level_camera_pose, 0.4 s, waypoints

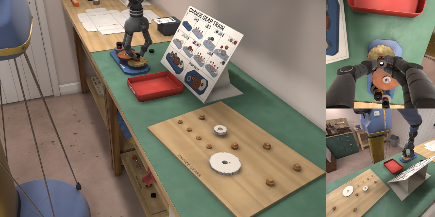R -114 631 1457, -1 100 1, -91 0 -42, 17, tips 0 -20 176, 15 19 177, -15 19 177. Base. Camera 1571, 0 54 84, 100 -1 0
R472658614499600501409500458017t500500500i500500500m500500500 B500500500

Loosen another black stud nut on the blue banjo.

R471658615499600501468500405002t500510496i500494498m500495498
